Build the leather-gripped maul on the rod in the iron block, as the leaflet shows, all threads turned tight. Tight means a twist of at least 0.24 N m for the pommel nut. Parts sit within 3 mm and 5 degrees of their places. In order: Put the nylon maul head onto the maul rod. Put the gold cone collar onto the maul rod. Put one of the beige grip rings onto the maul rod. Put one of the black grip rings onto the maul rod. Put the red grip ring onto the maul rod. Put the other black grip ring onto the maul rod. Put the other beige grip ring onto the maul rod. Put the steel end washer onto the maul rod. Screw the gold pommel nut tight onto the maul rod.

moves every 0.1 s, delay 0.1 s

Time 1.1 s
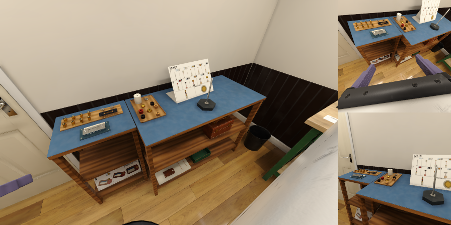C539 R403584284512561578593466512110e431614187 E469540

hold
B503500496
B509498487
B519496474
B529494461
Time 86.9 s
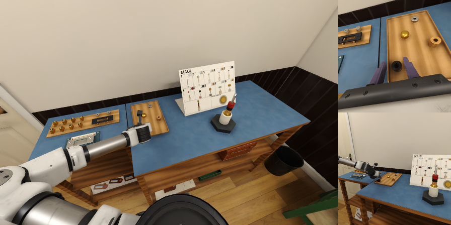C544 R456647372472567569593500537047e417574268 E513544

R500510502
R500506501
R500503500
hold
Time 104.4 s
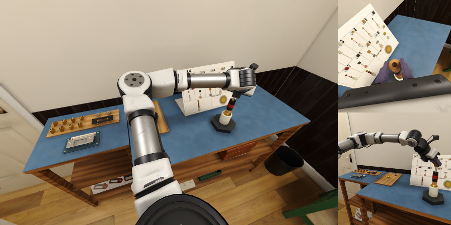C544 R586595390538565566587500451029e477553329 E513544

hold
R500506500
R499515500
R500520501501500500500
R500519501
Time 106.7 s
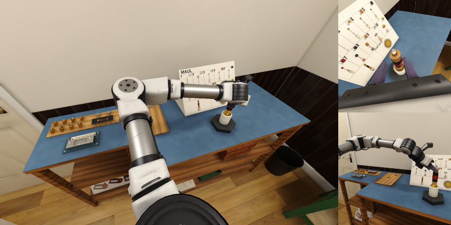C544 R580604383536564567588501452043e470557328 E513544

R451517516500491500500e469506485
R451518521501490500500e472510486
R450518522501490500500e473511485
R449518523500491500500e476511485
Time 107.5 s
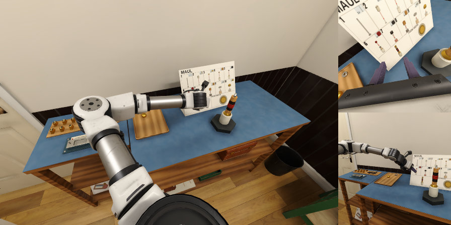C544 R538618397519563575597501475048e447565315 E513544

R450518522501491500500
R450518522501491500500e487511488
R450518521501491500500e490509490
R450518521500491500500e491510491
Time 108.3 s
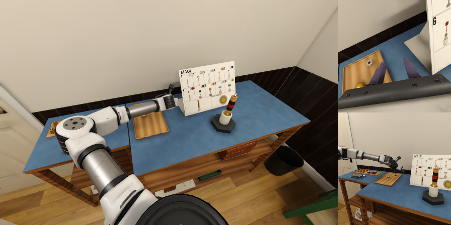C544 R495634415498562579600501502048e436576305 E513544

R453517520501491500500e498513497
R458514517501492500500e500510500
R464512514500493500500
R472510512500495500500
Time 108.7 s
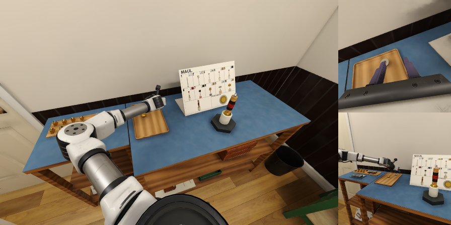C544 R475640423488561578599500515048e435580304 E513544

R479508510501496500500
R486505506
R492502503500498500500
hold
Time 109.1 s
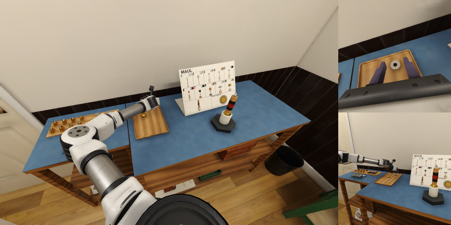C544 R465644427483561578598500521048e435583305 E513544

R500501500
R500501500
hold
hold
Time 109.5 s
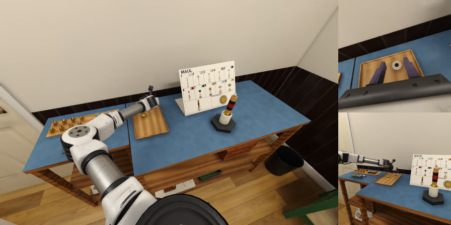C544 R464644427482561577598500522048e436583305 E513544

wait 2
R499508505
R498517509
R499520509
R499517506501500500500e505508504
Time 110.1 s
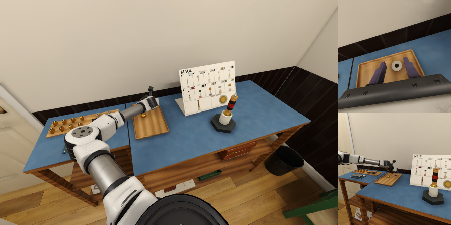C544 R464647429482561577598500522048e437586306 E513544

R500511503e503505502
R499507501
hold
hold
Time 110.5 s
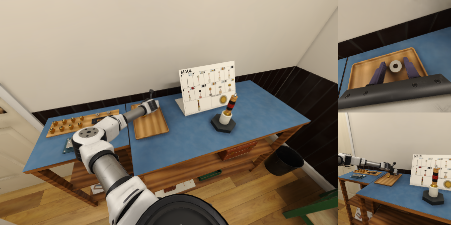C544 R464653431482560578598500522048e439589308 E513544

hold
R500500500500500500460
R500500500500500500460
R500500500500500500460
hold
R500500500500500500463
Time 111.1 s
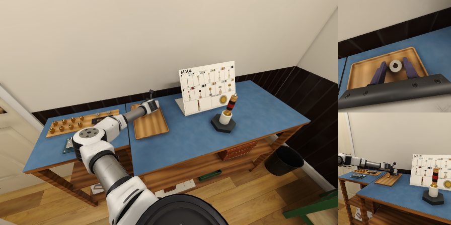C544 R464653431482560578598500522037e439589307 E513544

hold
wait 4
R500486500
R502472499500501500500
R513464495500503500500
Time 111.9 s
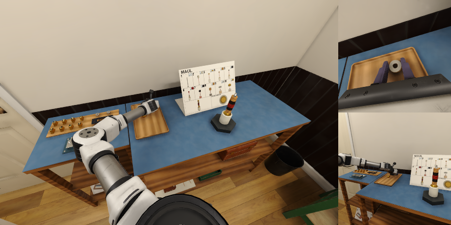C544 R464651431482560578598500522033e438588307 E513544

R527465491500505500500e497477499
R540469488500507500500e499476501
R546473485500509500500
R549475483500510500500
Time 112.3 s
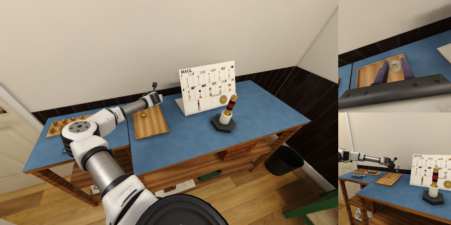C544 R474637428487560579599500516033e437578306 E513544

R550476483499510499500
R550475484500510500500e505481504
R550475483500510500500e507481506
R550475483500510500500e508481506
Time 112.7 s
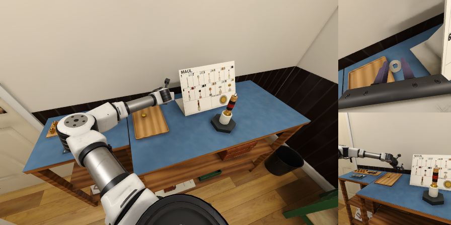C544 R492628422498560580600500503033e438572307 E513544

R550475483500510500500e509483507
R550476483500510500500e511483508
R549475483500510500500
R550475482500510500500
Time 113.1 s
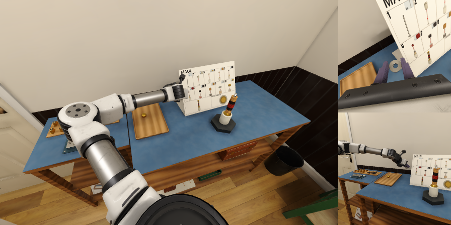C544 R516616414510560579599500487033e442564310 E513544

R550475483500510500500
R550476483500510500500e516484510
R549476483500510500500e518482510
R549475482499510500500e521483511
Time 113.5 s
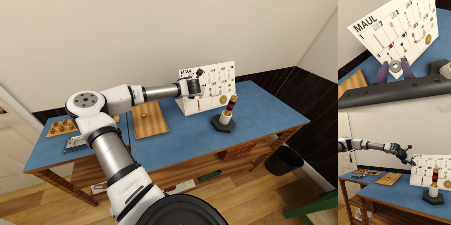C544 R537606407522560577596500473033e448558315 E513544

R550475482500510499500e522485511
R550475482500510499500
R550476481500510500500
R548480482500508500500
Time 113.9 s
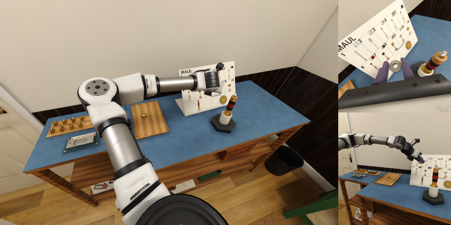C544 R558595399533560573591500459033e457552319 E513544

R547485483500506500500
R541493486500504500500e528494512
R535499488e526496510
R525504491e520500508
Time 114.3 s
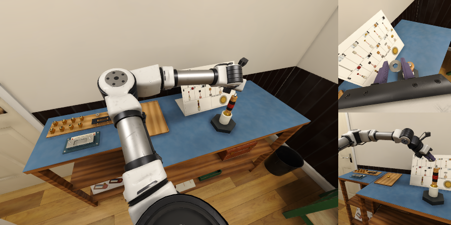C544 R578589392539560569587500451033e469548325 E513544

R517507494
R509507497
R503506498
hold
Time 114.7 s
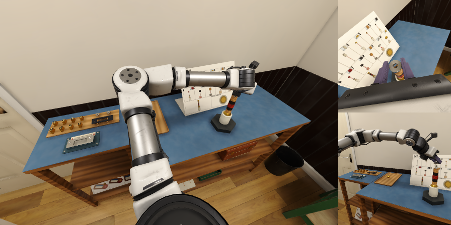C544 R586591389540560569587500451033e475549327 E513544

R499502500
hold
hold
hold
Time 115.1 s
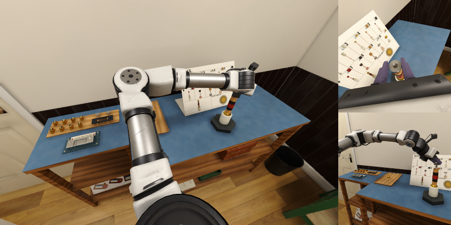C544 R586592389540560569587500451033e475549328 E513544

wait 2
R500501500
R501503500
R501506500
R501506500
R500506500
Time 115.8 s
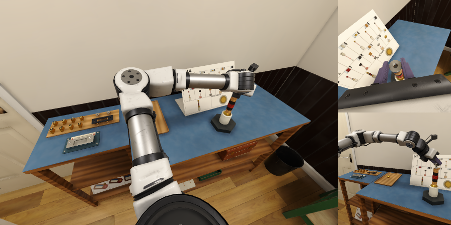C544 R586593389540560569587500451033e476550328 E513544

hold
R500501500
hold
hold
R500502500
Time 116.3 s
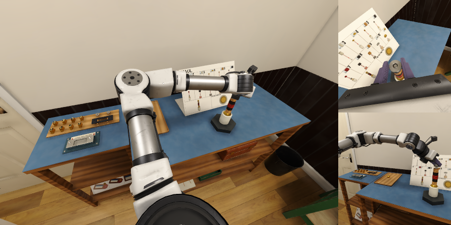C544 R586595389540560569587500450033e476551328 E513544

R500507500
R500510500
R500508500
R500505500
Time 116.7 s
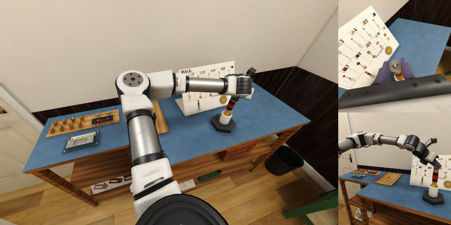C544 R586598389540560569587500451033e476552329 E513544

hold
hold
R500501500500500501514
hold
R500501500500500500500
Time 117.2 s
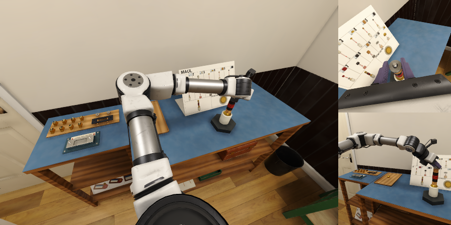C544 R586598389539560569587500450033e476553329 E513544

R500501500
hold
hold
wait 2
R493498488
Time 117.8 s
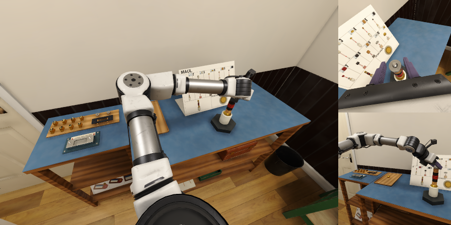C544 R586599389539560569587500450047e476553329 E513544

R484498477
R468502477497499501500
R457509485494498503500e466492482
R449516498491497504500e465494480
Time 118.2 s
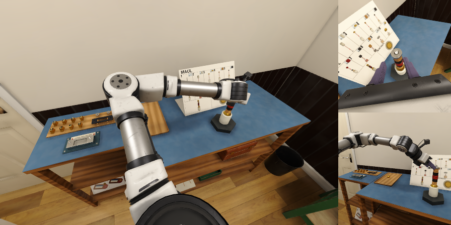C544 R577599382538562568587500451047e469552326 E513544

R447520508489497504500e468498480
R446523513489497504500e471502481
R447522513489497504500
R447522512489496505500
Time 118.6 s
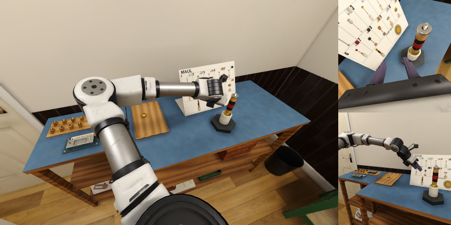C544 R555608384532574560589498455047e455551317 E513544

R446522512489496505500
R446522512489497505500
R447521512489497504500
R447521512489496504500
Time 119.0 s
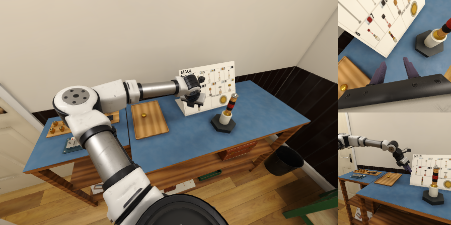C544 R532617389524584549592497460047e446554311 E513544

R447521512489496504500
R447521512489497504500
R447521511489497505500
R447521511489496505500
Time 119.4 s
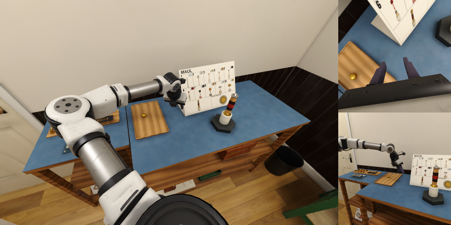C544 R512625394517591537594496465047e440558307 E513544

R447520512489496504500
R447521512489496504500
R448520512489497505500
R449520511489497505500
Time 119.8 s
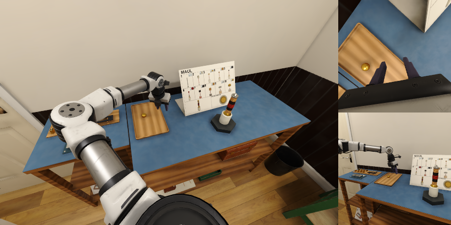C544 R487635399509597521596497471047e440563308 E513544

R450519511490497504500
R454518510491497504500
R461515509493497504500
R469512507494497503500
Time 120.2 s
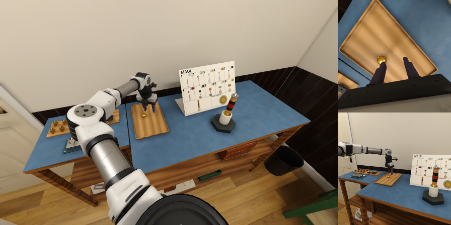C544 R468642403504600508597498475047e443568312 E513544

R477509505496498502500
R485505503497499502500
R491503502
hold
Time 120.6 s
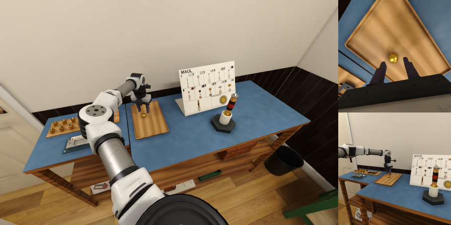C544 R457646405500600500598500478047e447572316 E513544

R499501501
hold
hold
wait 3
R499508500499500500500
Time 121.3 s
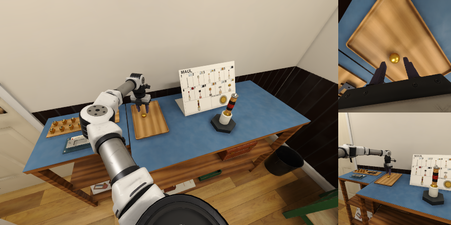C544 R457646405500600501598500478047e447572316 E513544

R499515500
R500518500
R500514500
R500510499
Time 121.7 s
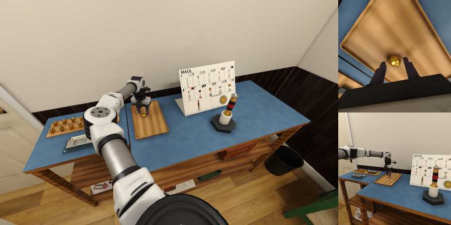C544 R456651405500600500598500478047e448575317 E513544

R500506500
R500503500
hold
R500500500500500500460
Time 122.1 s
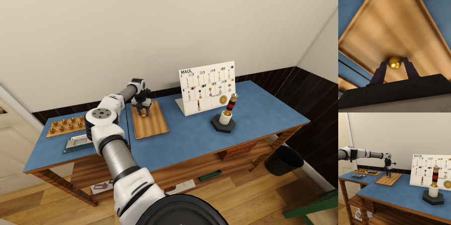C544 R456654405500600500598500478047e448577317 E513544

R500500500500500500460
R500500500500500500460
hold
R500500500500500500467
hold
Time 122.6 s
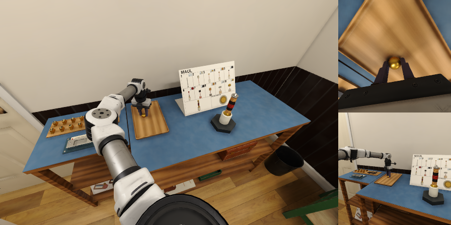C544 R457654405500600500598500478032e448577317 E513544

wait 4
R500486500
R502472499
R513463498500499500500
R527463495
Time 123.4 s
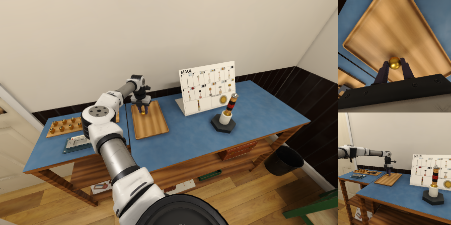C544 R457647405500600500598500478032e448574317 E513544

R540467494500499500500
R547471493500498500500
R550473492500498500500
R550473492499498500500
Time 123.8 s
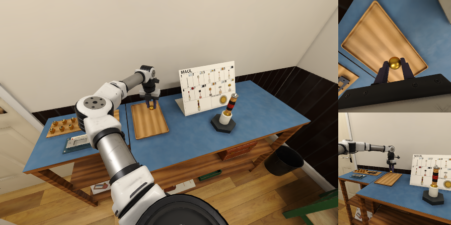C544 R475633402500600500598500481032e449565316 E513544

R550474492499498500500
R551474493500498500500
R550474492500498500500
R550473492
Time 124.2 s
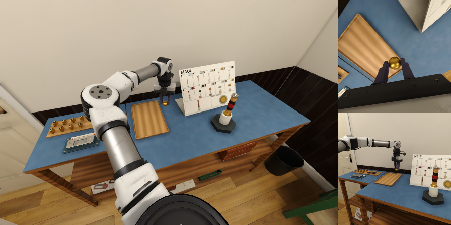C544 R496623399499600500599501484032e454557319 E513544

R550473492500498500500
R550474492
R550474492500498500500
R550473493
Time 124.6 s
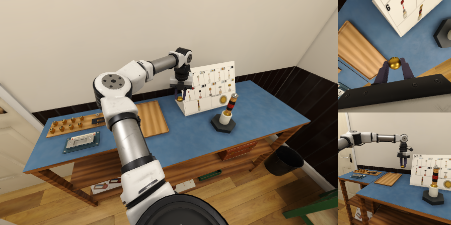C544 R517611396500600500599500486032e463551323 E513544

R550473493500498499500
R550474492500498500500
R550474492500498500500
R550474492500498500500
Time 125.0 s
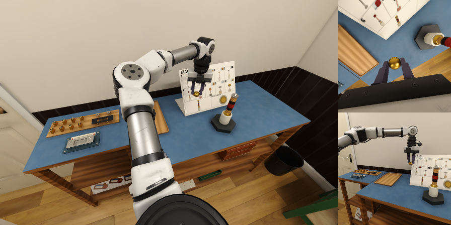C544 R539600393500600500599500489032e476545326 E513544

R550474493
R550474492500498500500
R550476492
R549479493500499500500
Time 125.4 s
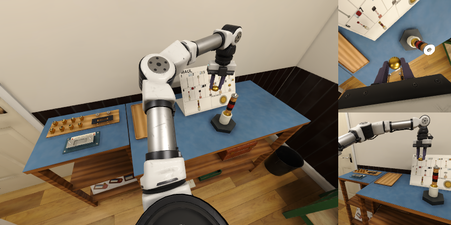C544 R560589390500600500600500492032e492541329 E513544

R546487493500499500500
R541495494
R533500495
R525501496
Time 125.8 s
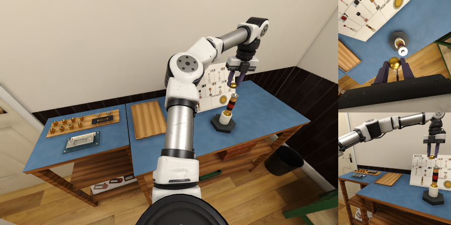C544 R577585388500600500600500493032e510541330 E513544

R515501498
R508500499
R504500499
hold
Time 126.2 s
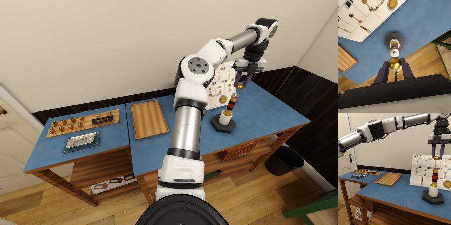C544 R584585387500600500600500493032e517542329 E513544

hold
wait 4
R500501501
R500503502
R500504502
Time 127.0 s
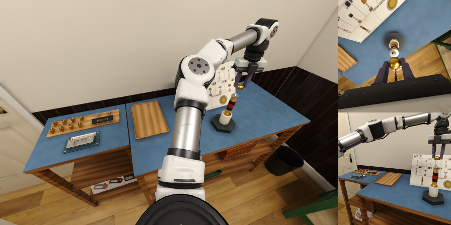C544 R585585387500600500600500493032e517542329 E513544

R501505502
R501505502
R500505503
R500505503
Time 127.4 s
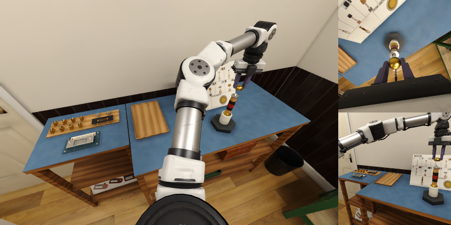C544 R585588388500600500600500493032e517543330 E513544

R500505502
R500505501
R500505501
R500505501
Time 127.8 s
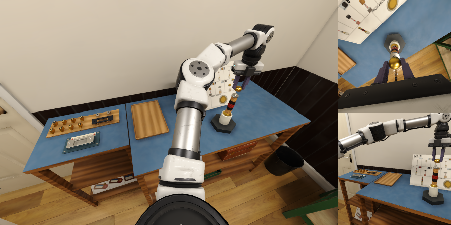C544 R585590389500600500600500493032e518545330 E513544

R500505501
R500505501
R500505500
R500505500
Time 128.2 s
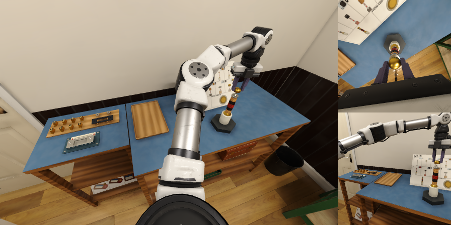C544 R585592389500600500600500493032e517546331 E513544

R500505500
R500504500
R499504500
R499503500
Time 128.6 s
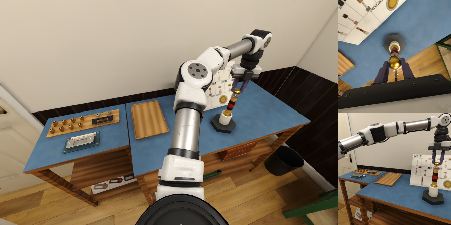C544 R585594389500600500600500493032e517546331 E513544

R500503500
R500500500
hold
hold
hold
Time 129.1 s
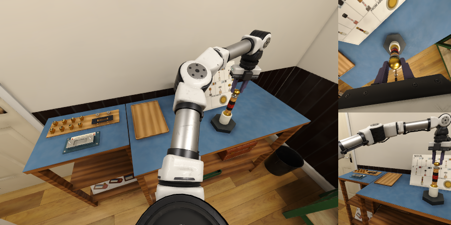C544 R585595389500600500600500493032e517547331 E513544

hold
hold
R500498500
R500497499
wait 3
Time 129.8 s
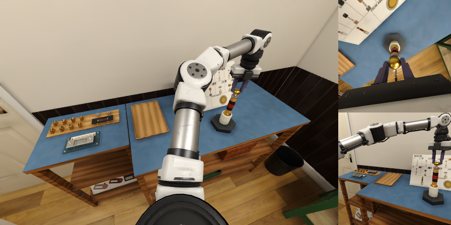C544 R585594389500600500600500493032e517546331 E513544

hold
R500501500
R500502500
R500502500
R500502500
R500502500
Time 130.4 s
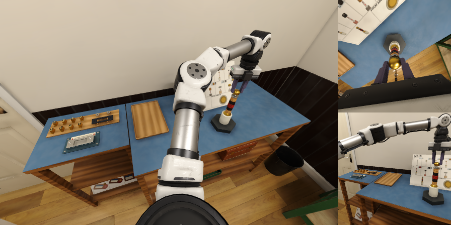C544 R585595389500600500600500493032e516547331 E513544

R500503500
R500502500
R500502500
R500500500
